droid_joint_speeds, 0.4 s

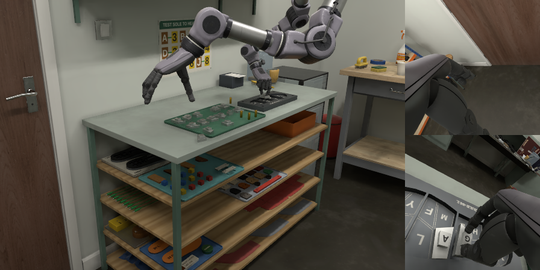R joints -18 44 66 76 -87 -147, 115 -539 905, -2 0 -100, -50 87 1, 8, tips 15 30 125, 22 62 126, 5 45 63, -12 43 56, -28 40 51. L joints 22 22 85 23 -70 -2, 592 425 1133, 0 0 -100, -100 0 0, 96, tips 15 12 123, 26 -105 124, 5 -106 125, -16 -106 122, -40 -102 103. Torso joints 727. Base. Camera 559 1398 1389, -5 -94 -35, -100 5 1

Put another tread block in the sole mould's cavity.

[-0.02, -0.02, 0.03, -0.05, 0.04, -0.02, 1.00, 0.000, 0.000, 0.000, 0.000, 0.000, 0.000, 0.000, 0.000, 0.000, 0.000, 0.000, 0.000, 0.000, 0.000, 0.000, 0.00, 0.00, 0.00, 0.00, 0.00, 0.00, 0.00, 0.000, 0.000, 0.000, 0.000, 0.000, 0.000, 0.000, 0.000, 0.000, 0.000, 0.000, 0.000, 0.000, 0.000, 0.000, 0.000, 0.000, 0.000, 0.000]
